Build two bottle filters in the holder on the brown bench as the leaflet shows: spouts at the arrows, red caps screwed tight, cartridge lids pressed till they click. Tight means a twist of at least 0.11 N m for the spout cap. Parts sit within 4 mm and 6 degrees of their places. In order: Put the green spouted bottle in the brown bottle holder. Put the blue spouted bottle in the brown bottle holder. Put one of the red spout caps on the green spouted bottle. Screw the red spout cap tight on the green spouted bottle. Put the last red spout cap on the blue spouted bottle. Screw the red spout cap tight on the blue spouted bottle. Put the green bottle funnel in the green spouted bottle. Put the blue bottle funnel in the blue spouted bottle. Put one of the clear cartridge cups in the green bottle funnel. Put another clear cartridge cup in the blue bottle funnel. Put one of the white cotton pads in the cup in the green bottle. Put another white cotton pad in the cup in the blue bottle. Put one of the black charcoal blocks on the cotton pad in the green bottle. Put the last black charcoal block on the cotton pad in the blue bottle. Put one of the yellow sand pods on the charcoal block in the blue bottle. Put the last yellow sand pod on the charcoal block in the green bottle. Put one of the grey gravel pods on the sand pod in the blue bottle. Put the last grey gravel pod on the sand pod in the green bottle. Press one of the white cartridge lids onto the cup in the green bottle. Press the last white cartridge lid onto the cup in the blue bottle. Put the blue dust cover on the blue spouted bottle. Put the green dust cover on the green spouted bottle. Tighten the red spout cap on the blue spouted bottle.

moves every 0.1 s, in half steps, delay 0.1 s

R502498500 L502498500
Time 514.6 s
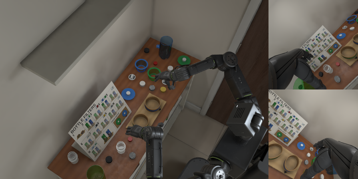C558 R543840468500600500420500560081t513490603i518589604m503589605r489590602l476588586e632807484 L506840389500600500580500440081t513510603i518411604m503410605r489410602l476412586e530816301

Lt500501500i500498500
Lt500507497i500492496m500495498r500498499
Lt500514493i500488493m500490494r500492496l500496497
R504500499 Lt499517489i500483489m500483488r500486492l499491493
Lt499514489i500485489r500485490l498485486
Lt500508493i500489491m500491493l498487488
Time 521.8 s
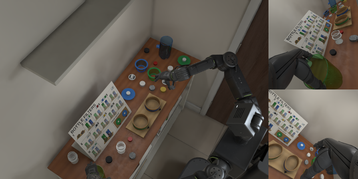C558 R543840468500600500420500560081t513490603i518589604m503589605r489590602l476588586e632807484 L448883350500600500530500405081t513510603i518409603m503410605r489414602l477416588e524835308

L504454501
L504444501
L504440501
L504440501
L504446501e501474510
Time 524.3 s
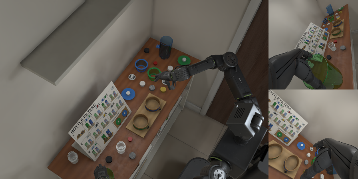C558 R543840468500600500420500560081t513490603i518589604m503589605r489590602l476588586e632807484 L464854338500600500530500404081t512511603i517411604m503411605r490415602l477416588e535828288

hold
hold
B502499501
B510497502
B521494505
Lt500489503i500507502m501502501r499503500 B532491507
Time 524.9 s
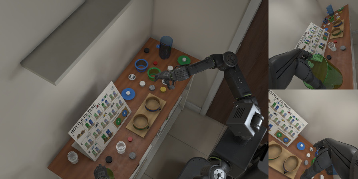C558 R542839469500600500420500560081t513490603i518589604m503589605r489590602l476588586e630807486 L463854338500600500530500405081t512511603i517411604m503411605r490415602l477416588e534828289

B541489509
B549487511
Li500506502m500502500r500501500 B554485512
B556484513
B555485512
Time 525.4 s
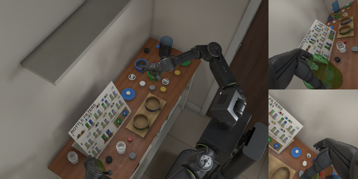C558 R522840485500600500418500557081t513490603i518589604m503589605r489590602l476588586e613807502 L449854352500600500533500406081t512511603i518410604m504411605r489416602l477416588e523828303

B552486512
B547487510
B539489509
B530492507
B519495504
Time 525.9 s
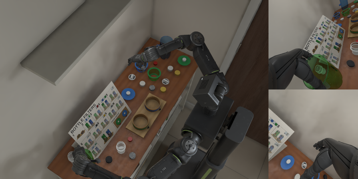C558 R502841500501600500416501554081t513490603i518589604m503589605r489590602l476588586e591807522 L434854364500600500537500407081t512511603i518410604m504411605r489415602l477416588e510828318

hold
hold
hold
Lt500489503r501501501
hold
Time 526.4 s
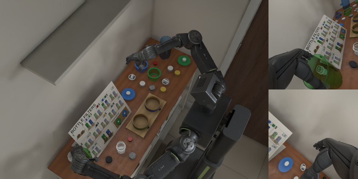C558 R501840501500600500415500553081t513490603i518589604m503589605r489590602l476588586e587807525 L433854365500600500537500407081t512511603i518410604m504411605r489415602l477416588e507829321

Lr501503501
hold
hold
hold
Rt500499500i500502500
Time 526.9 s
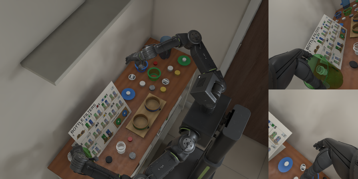C558 R500840502500600500415500553081t513490603i518589604m503589605r489590602l476588586e587807525 L432854365500600500537500407081t512511603i518410604m504411605r489415603l477416588e507828322

Rt500493497i500508496m500505498r500502499
Rt500486493i500514493m500511494r500508496l500504497 Li498508503m499503501
Rt499483489i500518488m500516490r500512493l499509493
Rt500486489i500515489m500516488r500518488l498515486
Rt500492492i500509492r500513490l498513488
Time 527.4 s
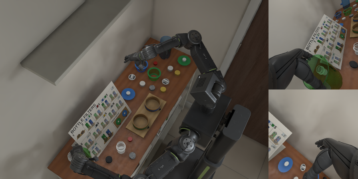C558 R500840502500600500415500553081t512474595i518603597m503602598r489599597l476592583e587807525 L432854365500600500537500407081t512512603i517411604m503412605r489416603l477416588e507828322

Ri500505494r500508493 Li500506502m501501500
Ri500505495m500502498r500503497
Ri500504495l500503497
Ri500499499m500499500r500499501
R514504518500506500500t500504504i500490506m500495504r500495504l501497503e512494504 L507492509
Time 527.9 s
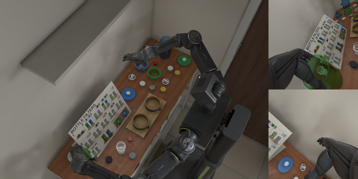C558 R500840502500600500415500553081t512469589i518611590m503610591r489611588l475602574e587807525 L432854365500600500537500407081t512512603i518411604m503412605r489416603l477416588e507828322

R530512547500516500500i500492505e535484509 L513480520500498500500
R553524582500526500500t500504504i500495504m500496504r500495504e563472515 L523466538500494500500
R573538611500534500500t500503502i500497502m500496503r500495503e585464516 L531456551500492500500
R587546631500540500500i500498502m500496503e595462513 L541448566500488500500
R593552640500542500500t500502501e595480515 L547444579500486500500
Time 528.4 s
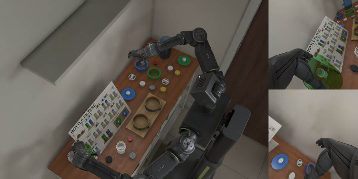C558 R507844514500600500423500564081t512474594i517602596m503604596r489603594l476599577e595804527 L435850371500600500540500408081t512512603i518411604m503412605r489416603l477416588e507828321

R597550645500542500500t500503502e592506523 L556446591500480500500
R599548645500540500500t500501501e589528529 L563448602500476500500
R603544646500536500500t500504503i500496502m500498501e587542528 L570456609502470500500
R605540646500536500500t500500501i501500500m500500501e583548526 L575466611502464500500
R607540644502532500500t500503502i500498501m500499501e582558524 L582478610502458500500
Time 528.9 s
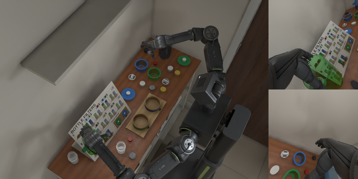C558 R525854542500600499442500582081t512478597i517599598m503601598r489602594l476599577e613804532 L445840389500600499553499415081t512512603i518411604m504412605r489416603l477416588e507825322

R605540644502530498500t500499499i500502499m500501500 L584488609502454500500
R605548642502528498500 L586498605502450500500
R604554640500526498500 L587508601502448500500e480458542
R602564637500524500500 L586516593502444500500e483442546
R601570633502522500500 L587522585502442500500e489424553
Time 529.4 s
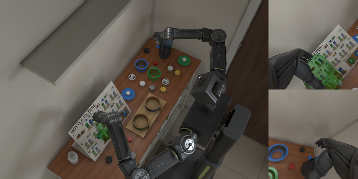C558 R542861566500600499458501591081t512478596i518601597m503602598r489602594l476599577e629816536 L459839408500600499575500434081t512512603i518411604m504412605r489416603l477416588e504820327

R592572620502520500500e536556505 L586526577502440500500e491412567
R579566602502516498500e526552504 L587530571502438500500e495402580
R558550573502512498500 L588534565500438500500e503392597
R534528543 L586536561500436500500e515382611
L583536554500436500500e527380625
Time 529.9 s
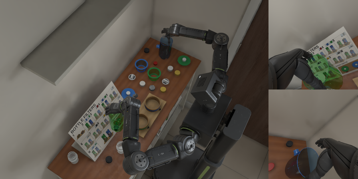C558 R560875590500600499470501595081t512477596i518601597m503602598r489602594l476599577e636826536 L477845425500600500596500471081t512512603i518411604m504412605r489416603l477416588e502804339

R505502505 L582536548500434500500e538386635
L581536544500434500500e547398642
L579536541500434500500e556412645
L577536539502434500500e566424647
L578536537502434500500e577436646
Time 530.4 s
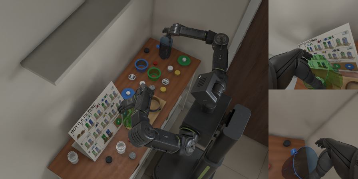C558 R561876592500600500471500596081t512477596i518601597m503602598r489602594l476599577e637827536 L493852435500600499599500514081t512512603i518411604m504412605r489416603l477416588e509783365

L574534535500436500500e576454636
L569532530500438500500e577468626
L563528527500446500500e566482606
L554524522500452500500e550494588
L546520519500460500500e537502570
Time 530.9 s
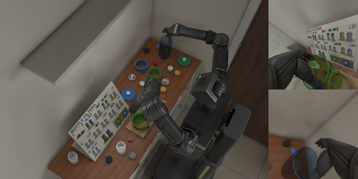C558 R561876592500600500471500596081t512477596i518601597m503602598r489602594l476599577e637827536 L506859442500600500585500553081t512512603i518411604m504412605r489416603l477416588e523773390

L537516513500466500500e531504555
L527512508500476500500t501488503i498506502m499501500r501502500e523504540
L516506504e515502524
hold
hold
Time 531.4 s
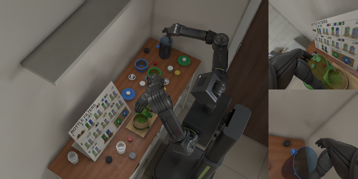C558 R561876592500600500471500596081t512477596i518601597m503602598r489602594l476599577e636827536 L512862445500600499574501568081t513512603i517411604m503412605r490416603l477416588e529773400

hold
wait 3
R503496494 L499500494t499489503i500507502
hold
L497500494
R501496496
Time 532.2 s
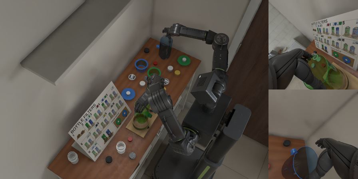C558 R561876591500600500471500596081t512477596i518601597m503602598r489602594l476599577e637827536 L512862445500600499573501568081t513512603i517411604m503412605r490416603l477416588e530773401

hold
hold
R497502495 L501506496502504500500t498489503i500506502m501502500
R495510495t500502501i500498501m500498501r500499501l500498502 L503514494502510500500
R495518495t500503502r500498502 L503526494
R496524497t500501501r500500501 L501536496
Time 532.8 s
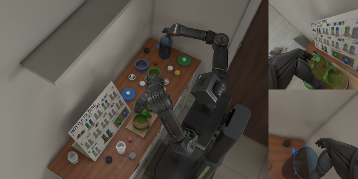C558 R560877591500600500471500596081t512478596i518601597m503602599r489602594l476598577e636827536 L512863444500600500575500567081t512512603i518410604m503412605r490416602l477416588e529773400

R498526498t500502501m500499500r500499501 L500544498
R500526498t500506503i500497502m500497501 L500548498e478526525
R501520496t501500500i500501500m500499500 L500548498e474528525
R503514496t500503502i500499501m500499501 L500546498e467532522
Rt500497499i500501500m500501500 L498542498
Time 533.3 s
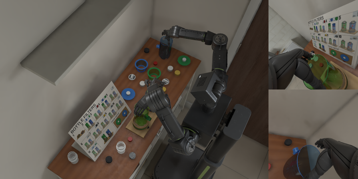C558 R560881591500600500471500596081t512482599i518598599m503599600r489600596l476597579e636828537 L512870444500600500576500565081t512512603i518410604m503412605r490416602l477416588e527776404

L498536498t501489503
R500500498 L498528498e482522514
L500518498e481520507
L500510498
hold
